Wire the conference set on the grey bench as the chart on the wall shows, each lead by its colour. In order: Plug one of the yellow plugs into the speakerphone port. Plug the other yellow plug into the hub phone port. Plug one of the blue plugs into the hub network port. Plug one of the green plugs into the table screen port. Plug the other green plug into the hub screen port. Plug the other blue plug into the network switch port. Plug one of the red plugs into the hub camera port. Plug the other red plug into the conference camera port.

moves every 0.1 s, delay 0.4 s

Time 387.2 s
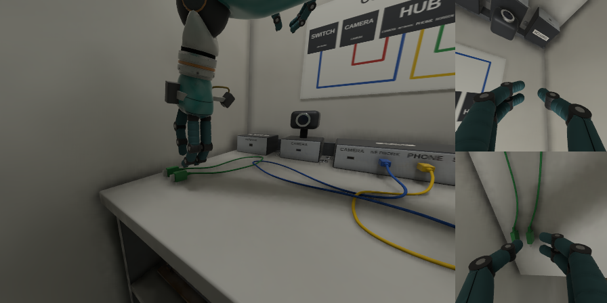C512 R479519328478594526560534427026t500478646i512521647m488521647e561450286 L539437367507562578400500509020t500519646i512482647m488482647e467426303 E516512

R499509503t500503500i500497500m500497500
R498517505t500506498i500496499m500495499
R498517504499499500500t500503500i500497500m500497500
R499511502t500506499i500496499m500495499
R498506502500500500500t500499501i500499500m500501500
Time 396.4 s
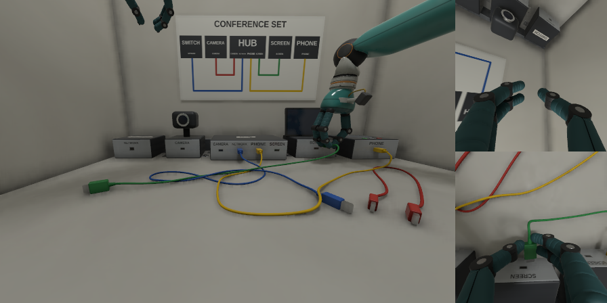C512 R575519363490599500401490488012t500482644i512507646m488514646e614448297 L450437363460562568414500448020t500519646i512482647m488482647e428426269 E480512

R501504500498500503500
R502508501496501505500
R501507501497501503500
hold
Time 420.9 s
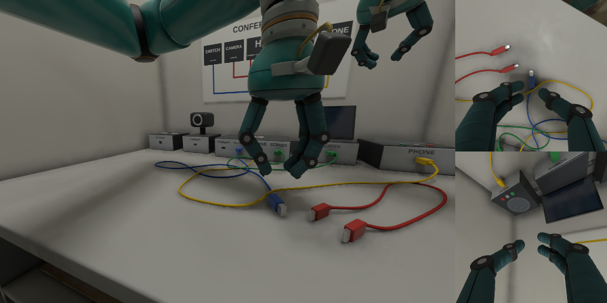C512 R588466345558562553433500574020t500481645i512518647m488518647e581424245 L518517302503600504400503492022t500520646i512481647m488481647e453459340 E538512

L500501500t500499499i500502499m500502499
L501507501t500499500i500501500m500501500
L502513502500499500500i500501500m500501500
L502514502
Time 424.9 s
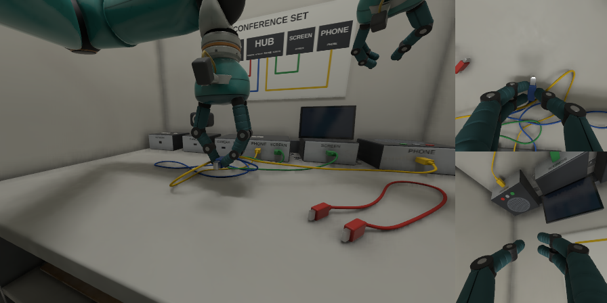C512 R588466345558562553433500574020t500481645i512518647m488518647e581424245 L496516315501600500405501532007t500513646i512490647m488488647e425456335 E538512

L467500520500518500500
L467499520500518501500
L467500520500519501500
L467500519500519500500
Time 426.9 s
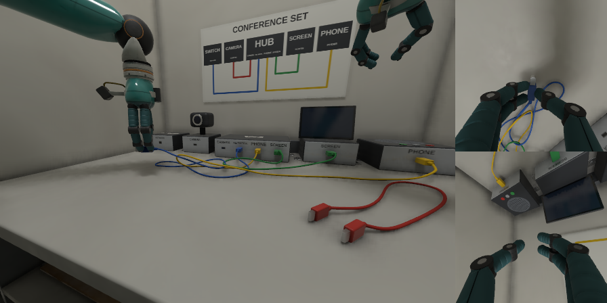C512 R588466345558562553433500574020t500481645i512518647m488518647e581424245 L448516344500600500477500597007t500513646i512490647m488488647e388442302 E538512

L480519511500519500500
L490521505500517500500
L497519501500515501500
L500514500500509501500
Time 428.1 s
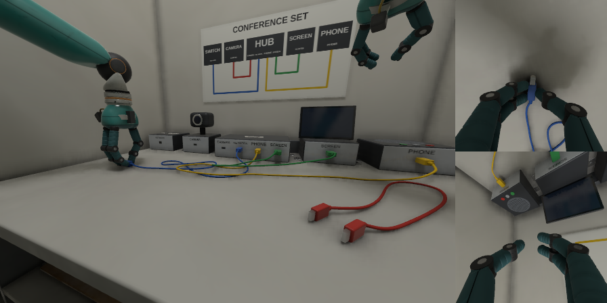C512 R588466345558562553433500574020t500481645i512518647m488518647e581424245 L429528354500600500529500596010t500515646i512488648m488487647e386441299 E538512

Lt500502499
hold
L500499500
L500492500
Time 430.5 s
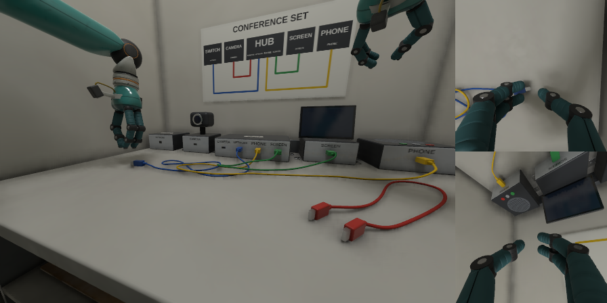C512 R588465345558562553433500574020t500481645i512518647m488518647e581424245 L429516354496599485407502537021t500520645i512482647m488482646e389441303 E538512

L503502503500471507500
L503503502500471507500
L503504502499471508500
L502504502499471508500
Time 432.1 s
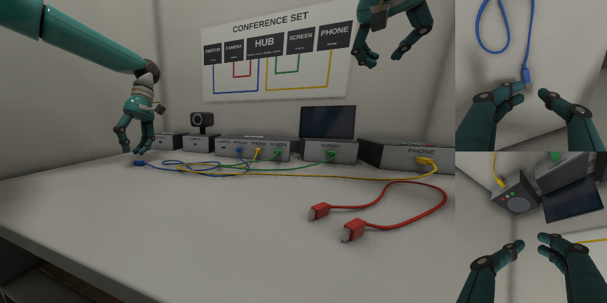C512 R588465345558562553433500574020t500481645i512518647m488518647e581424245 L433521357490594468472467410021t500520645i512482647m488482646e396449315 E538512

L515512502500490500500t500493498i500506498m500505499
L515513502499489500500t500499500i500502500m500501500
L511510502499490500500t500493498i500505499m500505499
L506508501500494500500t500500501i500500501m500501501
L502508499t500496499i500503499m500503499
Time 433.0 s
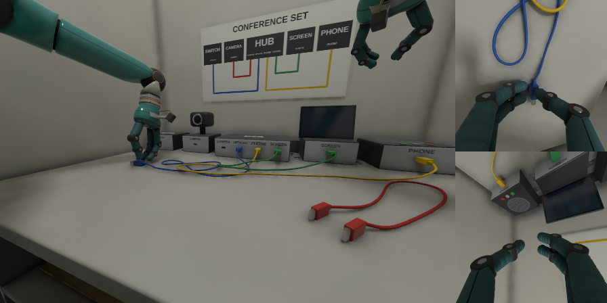C512 R588465345558562553433500574020t500481645i512518647m488518647e581424245 L439527357496594466488466407011t500514644i512486646m488485646e399452319 E538512

L498504493505500499500
L499504493507500499500
L499502494512500499500
L499502495516500498500
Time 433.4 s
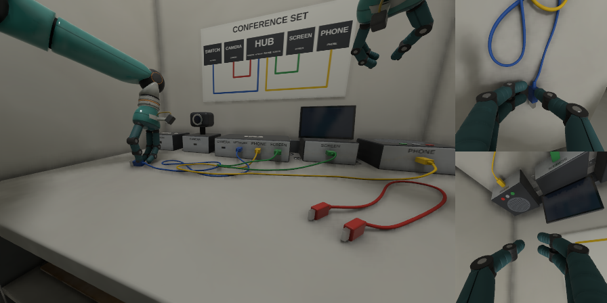C512 R588465345558562553433500574020t500481645i512518647m488518647e581424245 L439528356496595468488467406012t500514645i512486647m488485647e398451318 E538512

L498502495517500498500t500499499
L499501495516501498500t500498499
L500501497510501498500
L500502499503500499500
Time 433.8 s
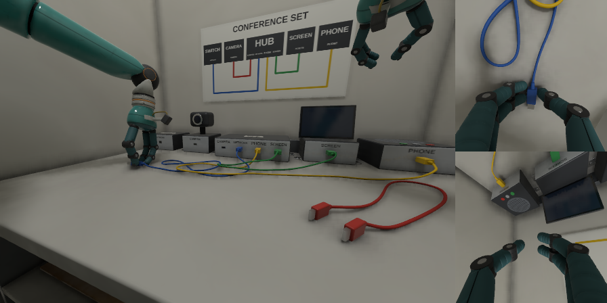C512 R588466345558562553433500574020t500481645i512518647m488518647e581424245 L438529353497598479488478403015t500518646i512486646m488485647e394446312 E538512

hold
L500503501
Lt500499500
Li500505500
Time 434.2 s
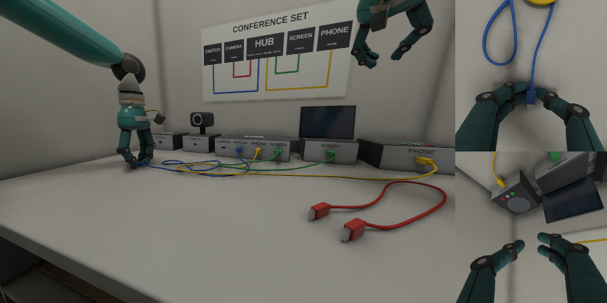C512 R588465345558562553433500574020t500481645i512518647m488518647e581424245 L438529352500600500487500401015t500517646i512485647m488485647e391439303 E538512

Lt500500501
Lt500499500
Li500501500m500501500
Lt500491497i500505498m500506498
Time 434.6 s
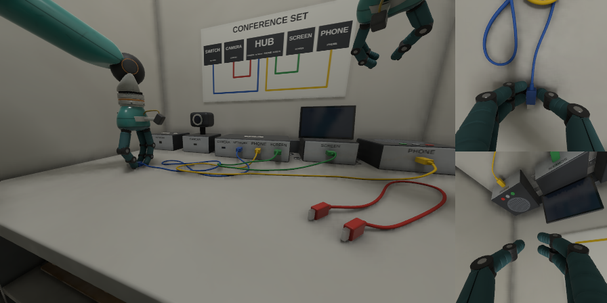C512 R588465345558562553433500574020t500481645i512518647m488518647e581424245 L438529352500600500488500401014t500517645i512485646m488485647e391439304 E538512

Lt500484493i500510495m500512495
Lt500481491i500514494m500514494
Lt500482492m500514494
hold
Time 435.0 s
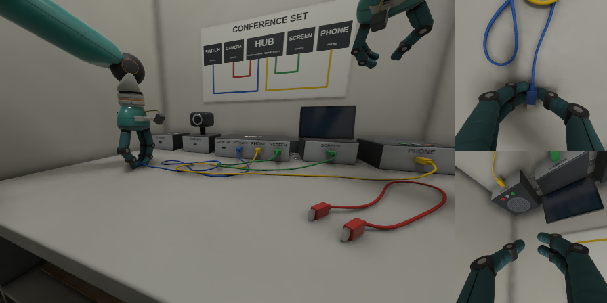C512 R588466345558562553433500574020t500481645i512518647m488518647e581424245 L438529352500600500488500401013t500517646i512488647m488485647e391439304 E538512

L499501500
L499498500
L500493500
L501487500
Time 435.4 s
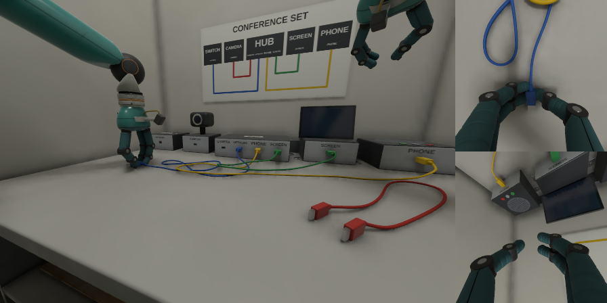C512 R588465345558562553433500574020t500481645i512518647m488518647e581424245 L438530352500600500488500401008t500514644i512490646m488487646e391439304 E538512

L500483500
L500484500
hold
hold
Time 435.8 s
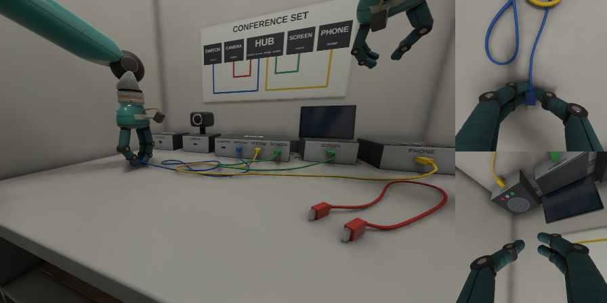C512 R588465345558562553433500574020t500481645i512518647m488518647e581424245 L438528352500600500488500401008t500513644i512490646m488487646e391438303 E538512

hold
hold
L500492501500507500500
L498485503500516499500
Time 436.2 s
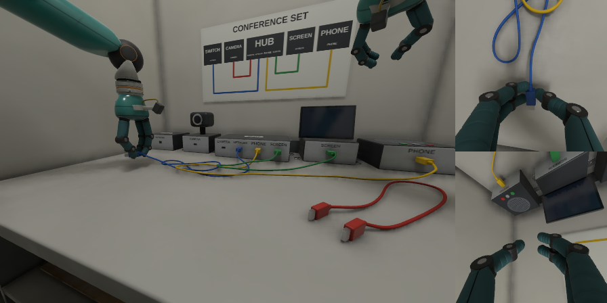C512 R588465345558562553433500574020t500481645i512518647m488518647e581424245 L438523352500600500488500401008t500513644i512490646m488487646e390437301 E538512

L493484513501523498500
L489489523501528498500
L487494528501530499500
L487498529502530499500
L486500529502530499500
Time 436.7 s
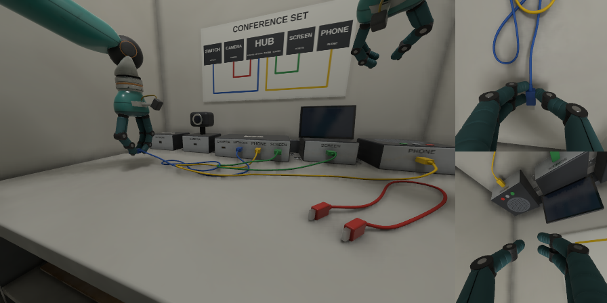C512 R588465345558562553433500574020t500481645i512518647m488518647e581424245 L438520352501600500476500403008t500513644i512490646m488487646e390436300 E538512

L486501529502531499500
L486501529503531499500
L486502529503531500500
L486502529503530500500
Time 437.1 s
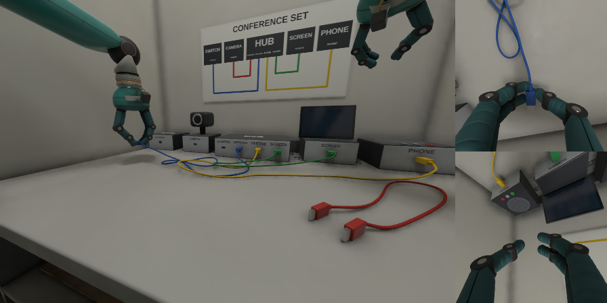C512 R588466345558562553433500574020t500481645i512518647m488518647e581424245 L433516363503600502438504421008t500513644i512489646m488487646e390438302 E538512

L487503529503530500500
L488504530503531500500
L490505530504531500500
L494507526504531500500
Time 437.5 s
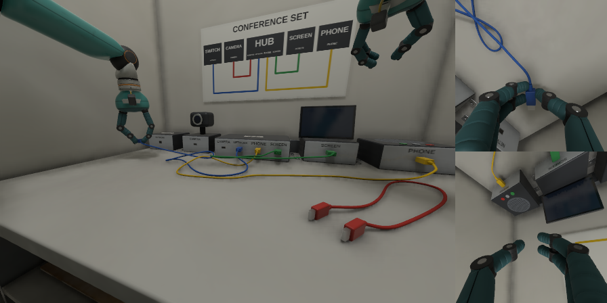C512 R588465345558562553433500574020t500481645i512518647m488518647e581424245 L427517376506600503410507457008t500513644i512489646m488487646e392443308 E538512

L498509522504529500500
L501510517504524500500
L503509512503518500500
L502505506502509500500
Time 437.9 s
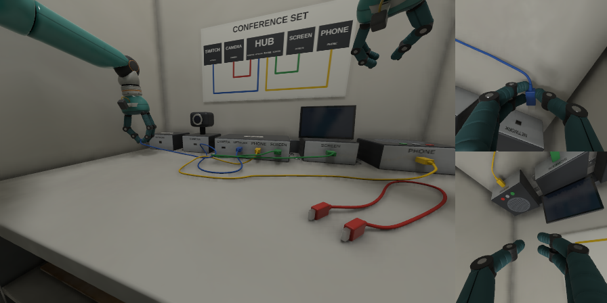C512 R588465345558562553433500574020t500481645i512518647m488518647e581424245 L422518389509599505400509501008t500513644i512489646m488487646e396449315 E538512

hold
hold
hold
L503501504502500501500
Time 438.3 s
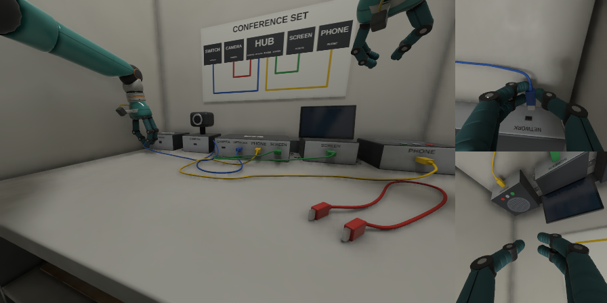C512 R588465345558562553433500574020t500481645i512518647m488518647e581424245 L422522397511599506407508537008t500513644i512489646m488487646e400454320 E538512

L507502509503500501500
L508501512
L505500513
L503500509
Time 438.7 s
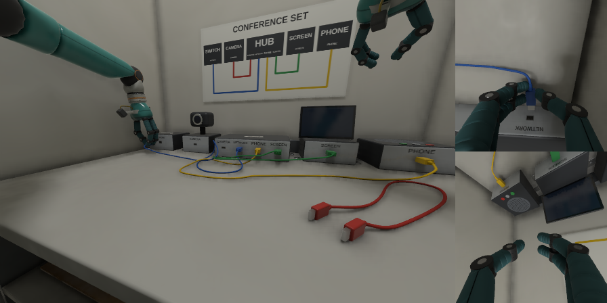C512 R588465345558562553433500574020t500481645i512518647m488518647e581424245 L422523397511599507408508539008t500513644i512489646m488487646e400454321 E538512

L502500506
L502499507
L503500509e510503507
L504500510
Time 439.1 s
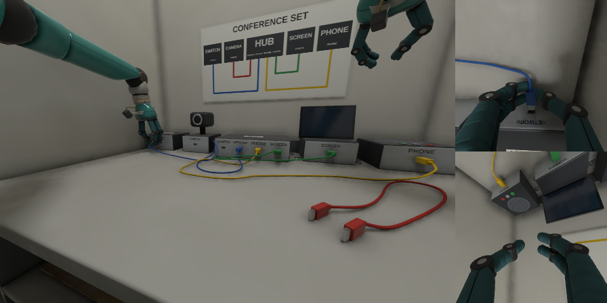C512 R588465345558562553433500574020t500481645i512518647m488518647e581424245 L424523402510599510408506539008t500513644i512489646m488487646e403457323 E538512

L504500510
hold
hold
L502500504
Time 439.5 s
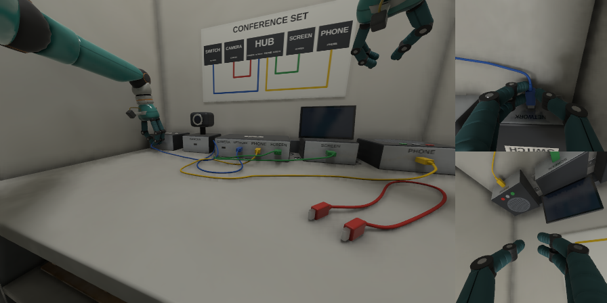C512 R588465345558562553433500574020t500481645i512518647m488518647e581424245 L425523405510599509408506539008t500513644i512489646m488486646e406459326 E538512

hold
hold
L501500502
L501500500
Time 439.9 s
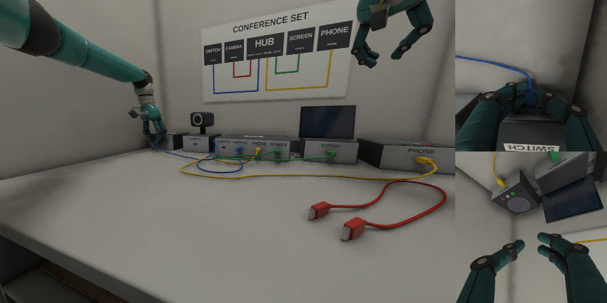C512 R588465345558562553433500574020t500481645i512518647m488518647e581424245 L426523406510599509408506539008t500513644i512489646m488486646e408459328 E538512

L500500499
L500500499t500484492
Lt500489495i500508496m500509496
Lt500500499i500498499m500500499
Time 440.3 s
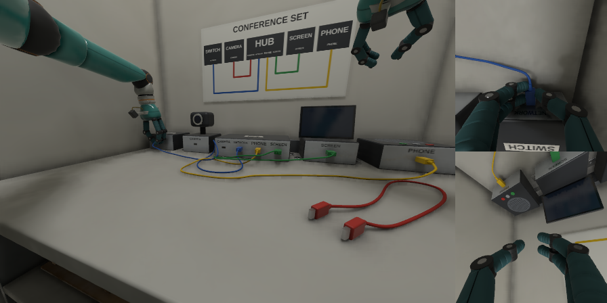C512 R588465345558562553433500574020t500481645i512518647m488518647e581424245 L426523406510599509408506539008t500513644i512489646m488486646e408459327 E538512

Lt500507501i500491501m500494501
Lt500508501i500490501m500493501
Lt500508501i500491501m500493501
Lt500504500i500496500m500497500
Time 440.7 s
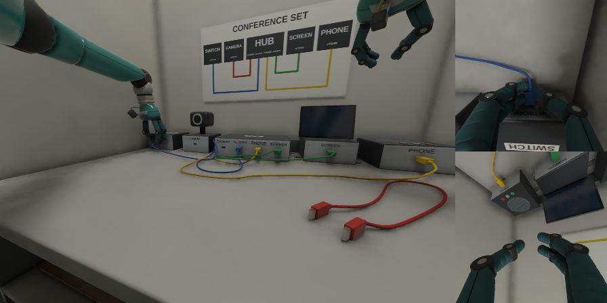C512 R588465345558562553433500574020t500481645i512518647m488518647e581424245 L426523406510599510408506539009t500514645i512489646m488486646e407459326 E538512

Lt500501500i500499500
hold
hold
L500499499
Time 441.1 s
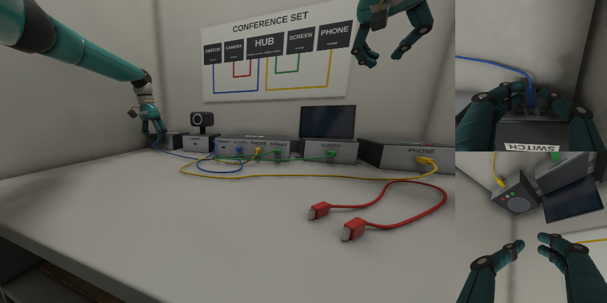C512 R588465345558562553433500574020t500481645i512518647m488518647e581424245 L426523406510599510408506539025t500522645i512479647m488479647e407459327 E538512

L499494498
L499487497
L500479498
L501476497500499500500
L509484490498494499500t500496499i500503499m500503499
L520495481496488498500t500498500i500502500m500502500
L530500472495482498500t500495499i500504499m500504499
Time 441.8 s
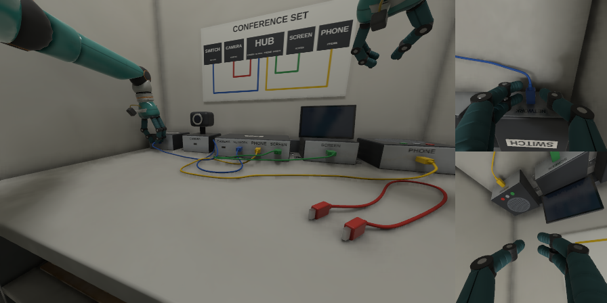C512 R588465345558562553433500574020t500481645i512518647m488518647e581424245 L425520405510599510408506539026t500522645i512479647m488479647e406457326 E538512

L536500465494478498500t500501500i500499500m500499500
L538500463493476499500t500501501i500500501m500499501
L539500462493476499500t500502501i500499501m500499501
L540500462493476499500
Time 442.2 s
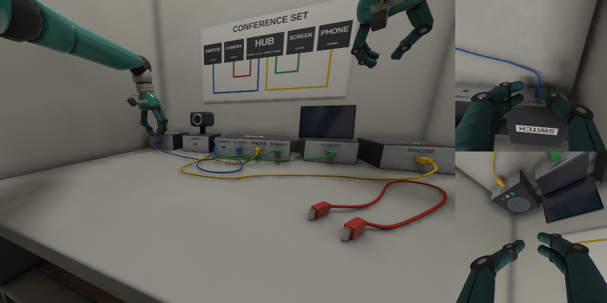C512 R588465345558562553433500574020t500481645i512518647m488518647e581424245 L430513401511599508405508531022t500520645i512481646m488481646e404454323 E538512

L539500462493475499500
L539500462493475499500
L539500463492475499500
L540500463492475500500
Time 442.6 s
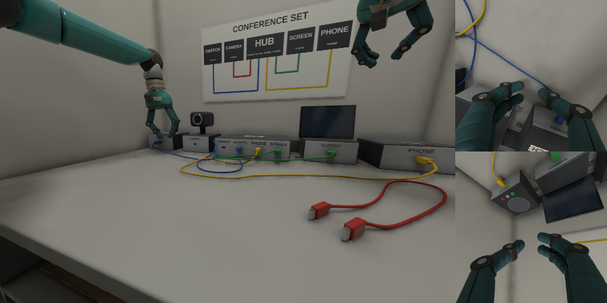C512 R588465345558562553433500574020t500481645i512518647m488518647e581424245 L446513385511599503401511496022t500520646i512481647m488481647e400451320 E538512

L539500462493476500500
L539500462493476501500e511501509
L539500462492475501500
L540500463492475502500
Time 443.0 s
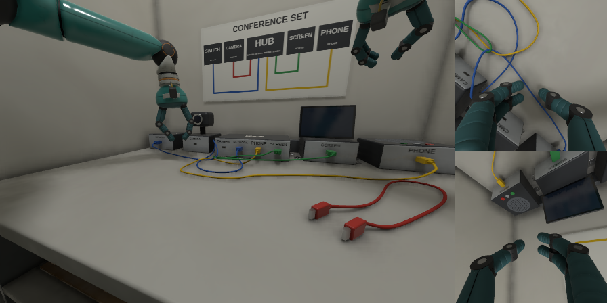C512 R588465345558562553433500574020t500481645i512518647m488518647e581424245 L463513368512599496409509460022t500520646i512481647m488481647e400451320 E538512

L539502462492476502500
L539501462493476502500
L539500463493476503500
L539501463492476503500e531506515
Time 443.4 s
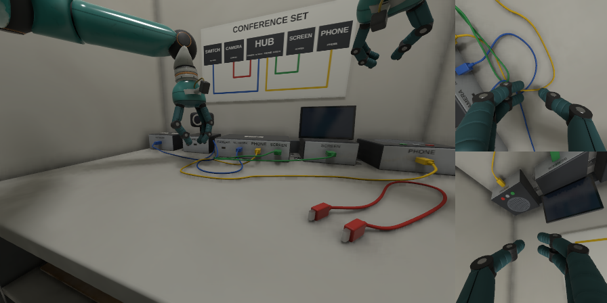C512 R588465345558562553433500574020t500481645i512518647m488518647e581424245 L480513351513599490429502429022t500520646i512481647m488481647e405452324 E538512

L540501462492475504500e533505515
L539501462493476504500e536506514
L539502462492476504500e538505512
L539503462492476505500
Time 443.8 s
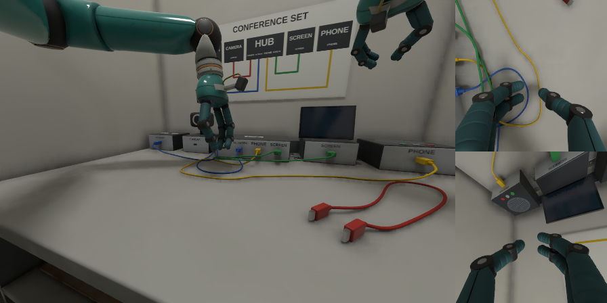C512 R588466345558562553433500574020t500481645i512518647m488518647e581424245 L497514335513598484458491410022t500520646i512481647m488481647e415456331 E538512

L539503463492476505500
L534508467492476505500
L528510473493477505500
L517515483494481505500
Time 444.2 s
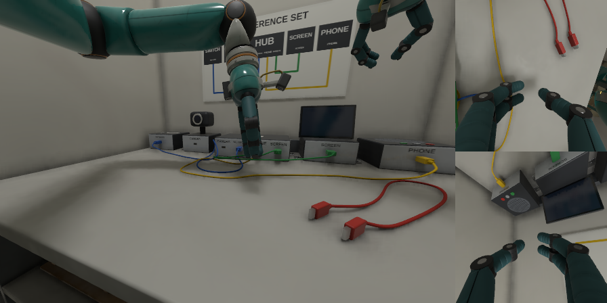C512 R588465345558562553433500574020t500481645i512518647m488518647e581424245 L514514318514596477493478403022t500520646i512481647m488481647e431458337 E538512

L508518492495486504500
L502512498
L501504499499498500500
hold
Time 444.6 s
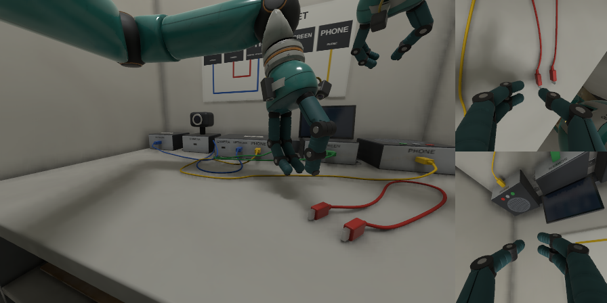C512 R588466345558562553433500574020t500481645i512518647m488518647e581424245 L529517304515595472529468410022t500520646i512481647m488481647e448461340 E538512

L500500500
L500501500t500496500i500504500m500503500
L501507498500498500500t500495499i500504499m500504499
L501513496500497500500t500497500i500503500m500503500
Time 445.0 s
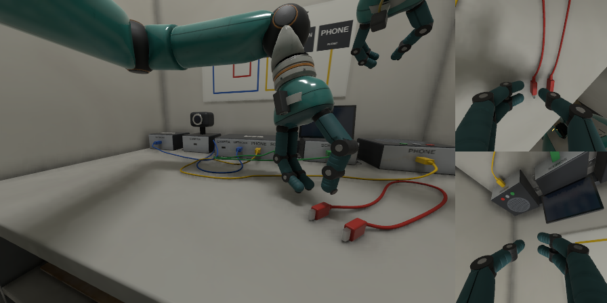C512 R588466345558562553433500574020t500481645i512518647m488518647e581424245 L531522301515594469541466416022t500520646i512481647m488481647e450464340 E538512

L501514497t500494498i500505498m500505498
L501511499t500500501i500501500m500501500
L502505498t500501500
L502503496501499500500
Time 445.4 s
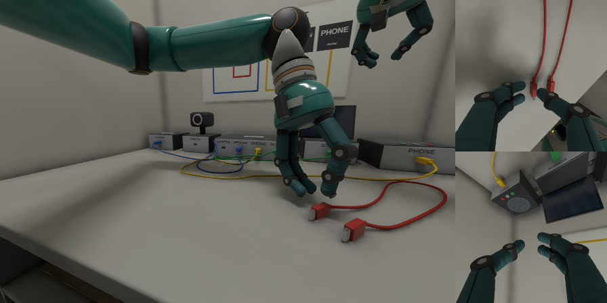C512 R588465345558562553433500574020t500481645i512518647m488518647e581424245 L532524301515594469543466416016t500517645i512484647m488484646e450465340 E538512

L503503495t500502501e505497500
L503503495502500501500t500501501i500499500
L503502495505500503500m500499500
L503502495507500504500
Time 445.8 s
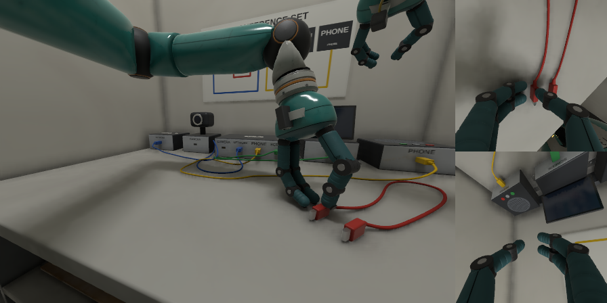C512 R588465345558562553433500574020t500481645i512518647m488518647e581424245 L532527300516594469543465417013t500516645i512485646m488485646e451467341 E538512

L502502497511500506500
L500501499514500508500
L500501499516500508500t500499499
L500501500515500507500t500498499
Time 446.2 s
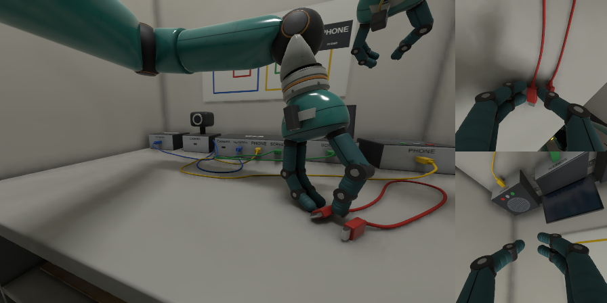C512 R588465345558562553433500574020t500481645i512518647m488518647e581424245 L533528297514596474545471416016t500518646i512485646m488485646e455465340 E538512

L500501500510500505500
L500501500
L500502500
L500502501m500501501
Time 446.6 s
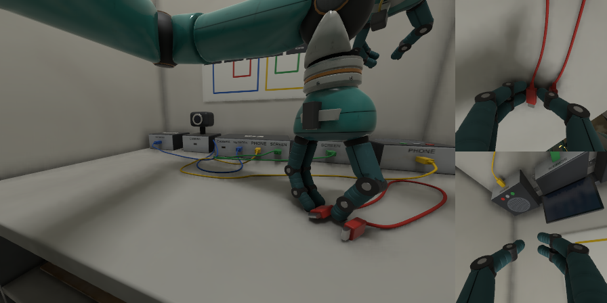C512 R588465345558562553433500574020t500481645i512518647m488518647e581424245 L533528297503600494547493412016t500518646i512485646m488484646e466461339 E538512

Lt500500501i500504500m500499500
hold
Li500504500
Lt500499500i500499500m500501500
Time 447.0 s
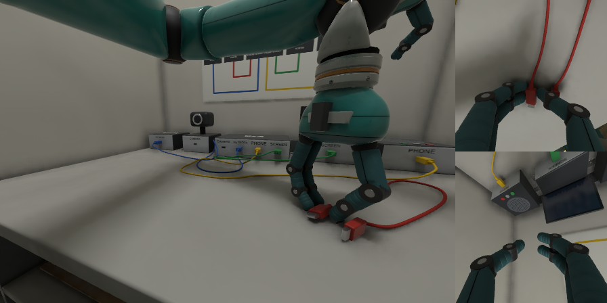C512 R588465345558562553433500574020t500481645i512518647m488518647e581424245 L533529297500600500547500412015t500517645i512485646m488484646e471460338 E538512

Lt500492497i500504498m500507498
Lt500485493i500510496m500512496
Lt500481491i500514494m500515494
hold
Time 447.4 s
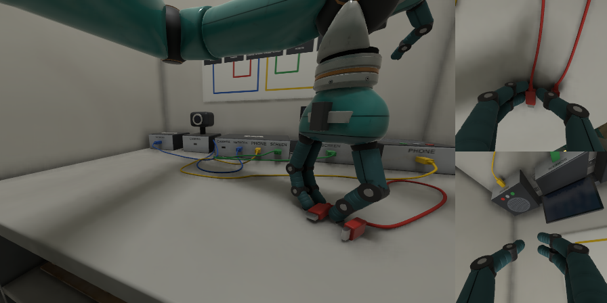C512 R588465345558562553433500574020t500481645i512518647m488518647e581424245 L533529298500600500547500412014t500517646i512488646m488483646e470460338 E538512

Li500512495
L500500500
L500497500
L500492500
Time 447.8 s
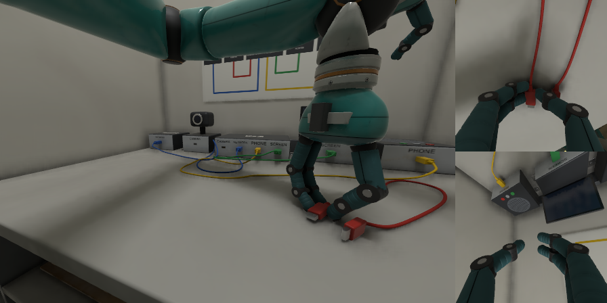C512 R588465345558562553433500574020t500481645i512518647m488518647e581424245 L533529298500600500547500412009t500514644i512489645m488485646e470460338 E538512

L500487500
L500482500
L500485499
L500492500
hold
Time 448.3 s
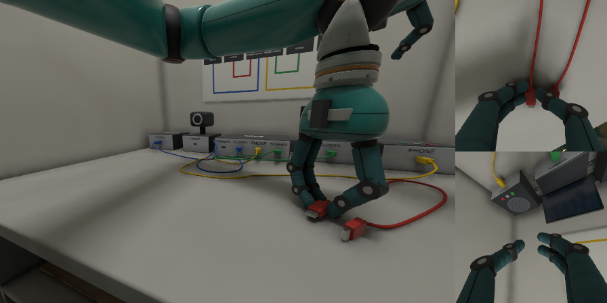C512 R588465345558562553433500574020t500481645i512518647m488518647e581424245 L533527298500600500547500412009t500514644i512489645m488485646e470459338 E538512

hold
hold
L499492502500508500500
L496484505500516499500
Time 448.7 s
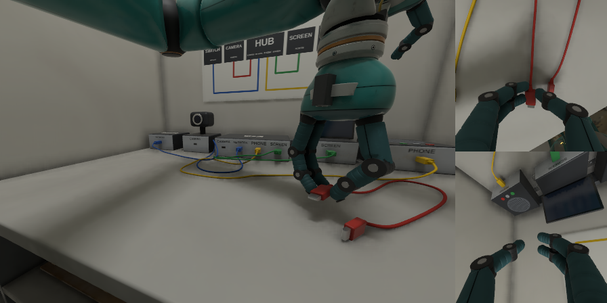C512 R588465345558562553433500574020t500481645i512518647m488518647e581424245 L533522297500600500547500412009t500514644i512489645m488485646e470456337 E538512

L489485515501522498500e478492503
L482491525502527498500e468493504
L479496530502529498500
L478499531502529499500
